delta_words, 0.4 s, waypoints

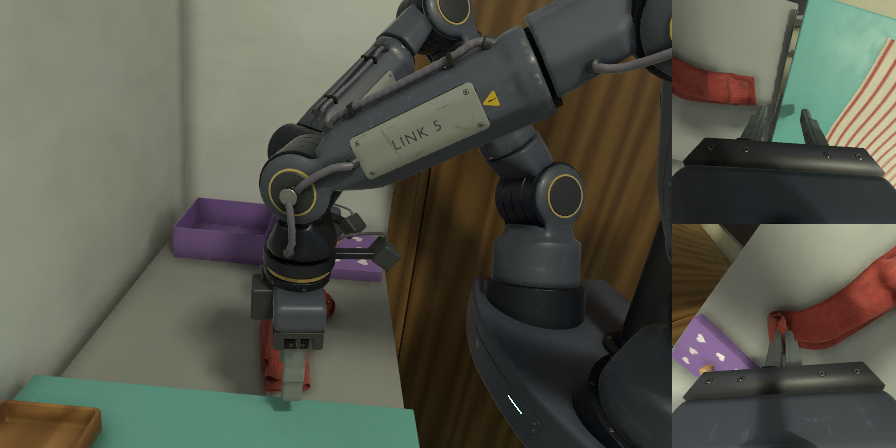R -1 391 715, 13 97 18, -56 22 -80, 4. L -15 362 469, 0 100 7, 13 7 -99, 48. Base. Camera 445, 4 37 93, 100 -10 0

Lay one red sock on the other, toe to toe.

R left 14 down 19 near 22 tipaway 6 ccw 4 tipright 4 open 22 L away 1 B500500500
